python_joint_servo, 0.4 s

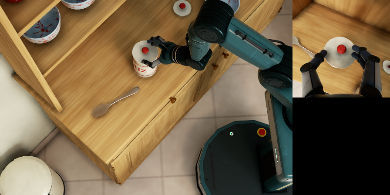R joints 49 -23 57 128 5 -58 77, 508 -302 1048, 67 -42 -62, -39 -90 19, 56, tips 0 -40 122, 10 30 123, -10 30 123. Torso joints 901. Camera 548 343 2408, -2 -33 -94, -100 5 0
arm.servo_j([0.861, -0.403, 0.999, 2.242, 0.094, -1.006, 1.340])
arm.gripper.move(0.056)
arm.move_thumb(0.000, -0.040, 0.122)
arm.move_index(0.010, 0.030, 0.123)
arm.move_middle(-0.010, 0.030, 0.123)
torso.move(0.901)

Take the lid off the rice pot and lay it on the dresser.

arm.servo_j([0.857, -0.391, 1.032, 2.181, 0.088, -0.978, 1.337])
arm.gripper.move(0.032)
arm.move_thumb(0.000, -0.023, 0.122)
arm.move_index(0.010, 0.022, 0.123)
arm.move_middle(-0.010, 0.022, 0.123)
